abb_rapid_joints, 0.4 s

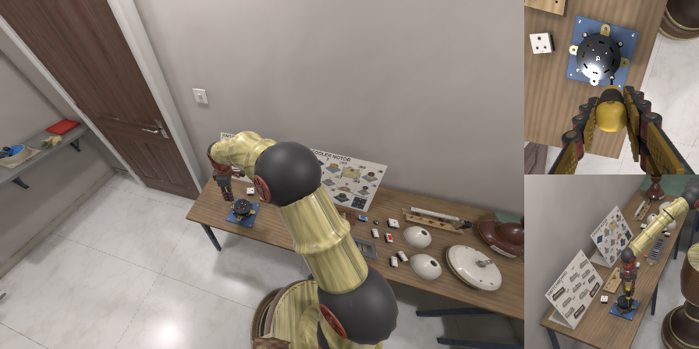R joints -39 20 26 81 0 53 -55, 519 392 237, 0 0 -100, -100 -6 0, 31. Torso joints 271. Base. Camera 54 202 958, 64 4 -77, 7 -100 0
MoveAbsJ [-38.7,20.0,26.5,80.9,-0.1,52.5,-54.7], vmax, fine, tool0;
g_MoveTo 30.7;
Set_torso [270.9];
Set_base [0.0,0.0,0.0];

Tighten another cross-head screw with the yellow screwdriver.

MoveAbsJ [-38.6,19.8,26.7,81.0,-0.1,52.1,-106.2], vmax, fine, tool0;
g_MoveTo 21.5;
Set_base [0.1,-0.1,0.0];
